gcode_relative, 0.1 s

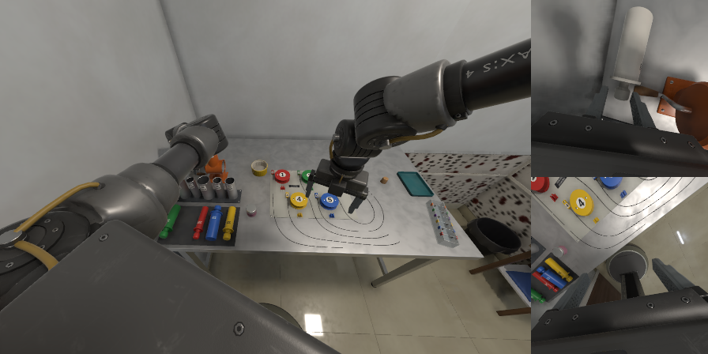R 457 -1 306, 0 0 -100, 0 -100 0, 110. L 525 663 61, 15 32 -94, 39 -89 -24, 40. Base. Camera 121 35 720, 60 29 -74, 44 -90 0

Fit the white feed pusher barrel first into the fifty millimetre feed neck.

T2 G91 G1 X-0.5 Y-0.7 Z-2.2
